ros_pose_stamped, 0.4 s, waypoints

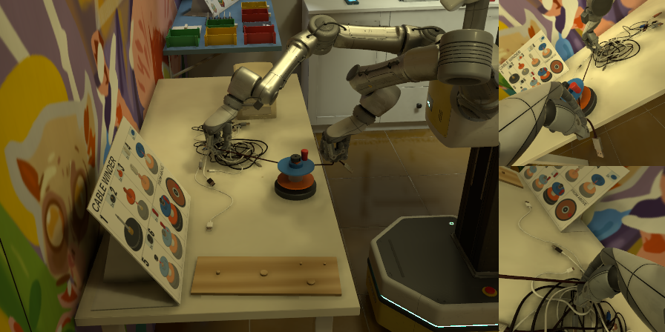R 813 92 38, 0 0 -100, 87 50 0, 0, tips 19 47 122, 20 56 124, 7 48 68, -11 47 60. L 478 236 77, 1 -1 -100, -99 -10 -1, 0, tips 19 -49 123, 19 -61 124, 7 -49 68, -11 -46 60. Base. Camera 707 1554 838, 1 -86 -50, -100 1 -3
right_pose: {position: {x: 0.8135, y: 0.0922, z: 0.0378}, orientation: {x: -0.502, y: -0.865, z: -0.001, w: 0.000}}
right_gripper: {position: 0.0000}
right_thumb: {thumb_x: 0.0191, thumb_y: 0.0469, thumb_z: 0.1222}
right_index: {index_x: 0.0196, index_y: 0.0559, index_z: 0.1240}
right_middle: {middle_x: 0.0069, middle_y: 0.0483, middle_z: 0.0680}
right_ring: {ring_x: -0.0111, ring_y: 0.0470, ring_z: 0.0600}
left_pose: {position: {x: 0.4776, y: 0.2358, z: 0.0767}, orientation: {x: -0.743, y: 0.670, z: -0.008, w: 0.001}}
left_gripper: {position: 0.0000}
left_thumb: {thumb_x: 0.0193, thumb_y: -0.0487, thumb_z: 0.1229}
left_index: {index_x: 0.0190, index_y: -0.0614, index_z: 0.1241}
left_middle: {middle_x: 0.0069, middle_y: -0.0485, middle_z: 0.0678}
left_ring: {ring_x: -0.0109, ring_y: -0.0462, ring_z: 0.0602}
base: {forward: 0.0000, left: 0.0000, turn_left: 0.000}

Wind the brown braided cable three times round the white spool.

right_pose: {position: {x: 0.8137, y: 0.0914, z: 0.0384}, orientation: {x: -0.503, y: -0.864, z: -0.002, w: -0.002}}
right_thumb: {thumb_x: 0.0228, thumb_y: 0.0738, thumb_z: 0.1069}
right_index: {index_x: 0.0253, index_y: 0.0302, index_z: 0.1054}
right_ring: {ring_x: -0.0110, ring_y: 0.0471, ring_z: 0.0600}
left_pose: {position: {x: 0.4767, y: 0.2361, z: 0.0763}, orientation: {x: -0.744, y: 0.669, z: -0.003, w: -0.002}}
left_gripper: {position: 0.0002}
left_thumb: {thumb_x: 0.0231, thumb_y: -0.0759, thumb_z: 0.1060}
left_index: {index_x: 0.0248, index_y: -0.0358, index_z: 0.1062}
left_middle: {middle_x: 0.0069, middle_y: -0.0481, middle_z: 0.0681}
left_ring: {ring_x: -0.0108, ring_y: -0.0455, ring_z: 0.0608}
base: {forward: -0.0001, left: -0.0003, turn_left: 0.000}
